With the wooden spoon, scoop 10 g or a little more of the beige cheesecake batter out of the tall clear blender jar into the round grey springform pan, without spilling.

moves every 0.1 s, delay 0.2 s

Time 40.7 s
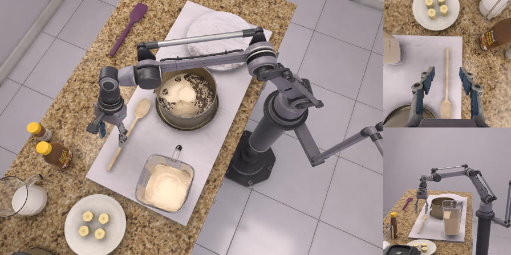C572 R437719313483591462409500541058

hold
hold
hold
hold
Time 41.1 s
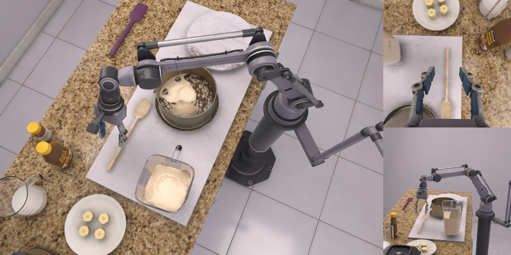C572 R437719313483591462409500541058

hold
hold
hold
hold
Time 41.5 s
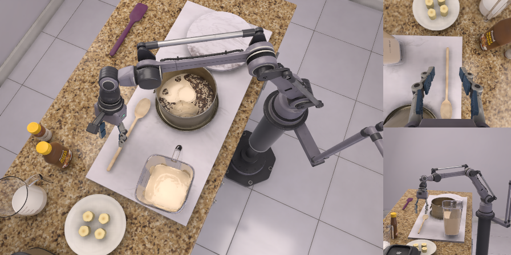C572 R437719313483591462409500541058

done
